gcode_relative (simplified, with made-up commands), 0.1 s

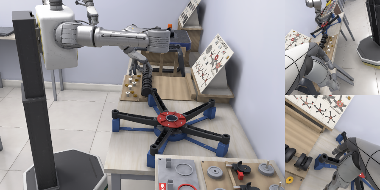R 470 -132 983, 0 0 -100, 86 -52 0, 94, tips 9 -6 134, 23 109 136, 5 100 136, -11 43 71. L 365 580 1092, 0 0 -100, -17 99 0, 4, tips 17 -36 122, 19 -66 124, 7 -47 80, -11 -43 71. Base. Camera -117 -1516 1620, 36 81 -46, 92 -38 4

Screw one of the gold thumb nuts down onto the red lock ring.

T1 G91 G1 X0.0 Y0.0 Z0.0 A0.0 B0.0 C0.0 S103.2
T1 M100 (middle) 0.2 3.3 -0.9
T2 G91 G1 X0.0 Y0.0 Z0.0 A0.0 B0.0 C0.0 S3.6
